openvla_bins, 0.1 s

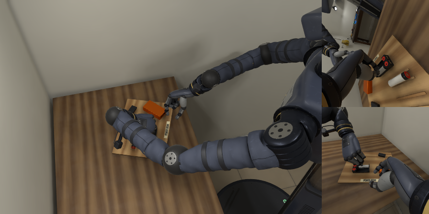R 49 31 1380, -24 90 35, -89 -35 29, 15, tips 15 25 124, 16 68 125, 6 44 74, -10 40 66, -22 39 59. L -54 102 1384, 6 23 97, -99 -8 8, 0, tips 14 -39 124, 17 -52 126, 6 -44 69, -10 -41 61, -21 -40 55. Base. Camera 1192, -1 -63 -78

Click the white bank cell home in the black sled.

115 128 120 129 123 122 42 128 128 128 128 128 128 128 128 128 128 128 128 128 128 128 124 129 115 126 122 120 97 128 133 127 128 122 127 128 128 129 128 128 128 128 128 129 128 128 128
